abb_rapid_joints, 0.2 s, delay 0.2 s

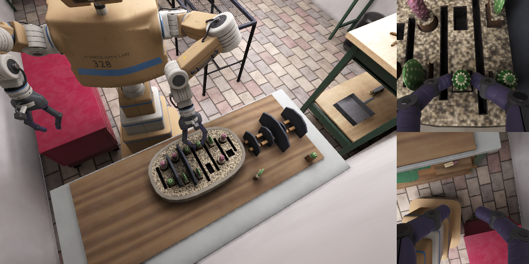R joints 150 35 -118 123 -70 29 -96, 367 -249 222, 24 0 -97, 0 -100 0, 31, tips 0 -24 146, 0 24 147. L joints 122 26 -123 115 -69 -17 -80, 486 261 97, 53 15 -83, 26 -97 -1, 19, tips 0 17 146, 0 -19 147. Torso joints 458. Base. Camera 820 168 872, -44 12 -89, 22 98 3
T_ROB_R: MoveAbsJ [149.9,34.5,-117.9,122.7,-69.9,28.9,-95.6], vmax, fine, tool0;
T_ROB_R: g_MoveTo 30.8;
T_ROB_R: Set_thumb [0.0,-23.9,146.3];
T_ROB_R: Set_index [0.0,23.6,147.0];
T_ROB_L: MoveAbsJ [121.5,26.0,-122.5,115.2,-68.8,-16.8,-79.7], vmax, fine, tool0;
T_ROB_L: g_MoveTo 18.9;
T_ROB_L: Set_thumb [0.0,16.8,146.1];
T_ROB_L: Set_index [0.0,-18.7,146.5];
Set_torso [457.5];
Set_base [0.0,0.0,0.0];

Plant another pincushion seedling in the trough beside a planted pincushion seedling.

T_ROB_R: g_MoveTo 31.0;
T_ROB_R: Set_thumb [0.0,-23.4,146.3];
T_ROB_R: Set_index [0.0,23.6,146.9];
T_ROB_L: MoveAbsJ [120.3,26.0,-123.0,115.1,-68.3,-18.2,-79.7], vmax, fine, tool0;
T_ROB_L: g_MoveTo 4.4;
T_ROB_L: Set_thumb [0.0,13.4,144.2];
T_ROB_L: Set_index [0.0,-14.5,145.3];
